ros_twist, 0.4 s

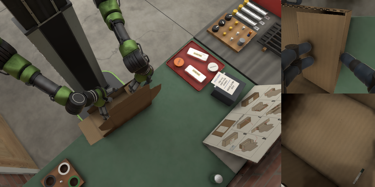R 342 -25 24, 37 32 -87, 50 -86 -10, 126, tips 0 -85 140, 12 84 141, -12 85 140. L 383 112 69, 4 -33 -94, 15 93 -32, 42, tips 0 27 145, 12 -34 148, -12 -29 146. Base. Camera 702 -136 989, -30 24 -92, 69 72 -4

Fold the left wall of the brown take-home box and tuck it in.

right_twist: {linear: {x: 0.000, y: 0.000, z: -0.002}, angular: {x: 0.00, y: 0.00, z: 0.00}}
right_gripper: {position: 0.126}
right_thumb: {thumb_x: 0.000, thumb_y: 0.000, thumb_z: 0.000}
right_index: {index_x: 0.000, index_y: 0.000, index_z: 0.000}
right_middle: {middle_x: 0.000, middle_y: 0.000, middle_z: 0.000}
left_twist: {linear: {x: -0.010, y: 0.015, z: -0.019}, angular: {x: -0.01, y: -0.05, z: -0.02}}
left_gripper: {position: 0.040}
left_thumb: {thumb_x: 0.000, thumb_y: 0.003, thumb_z: -0.002}
left_index: {index_x: 0.000, index_y: 0.003, index_z: -0.001}
left_middle: {middle_x: 0.000, middle_y: 0.000, middle_z: 0.000}
cmd_vel: {linear: {x: 0.000, y: 0.000}, angular: {z: 0.000}}
